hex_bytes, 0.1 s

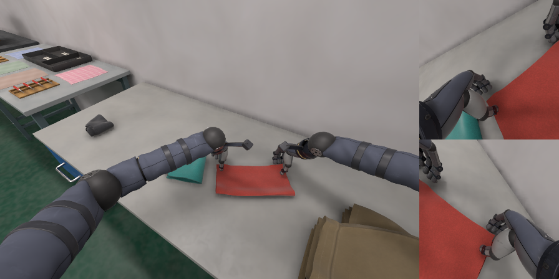R 274 556 462, -11 99 -9, -11 7 99, 42, tips 15 18 124, 21 76 126, 4 75 125, -12 73 122, -28 75 109. L 51 556 479, 4 100 -8, -17 -8 -98, 42, tips 15 -18 124, 21 -76 126, 4 -74 126, -13 -75 122, -28 -77 110. Base. Head 0 42. Camera 1387, 0 67 74, 100 0 0

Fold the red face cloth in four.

7F884A8037AD7CE81A8DD8008008008008008008008008008008008008008008007F67E27EA8487E98018F9800800800800800800800800800800800800800800800800800800800800
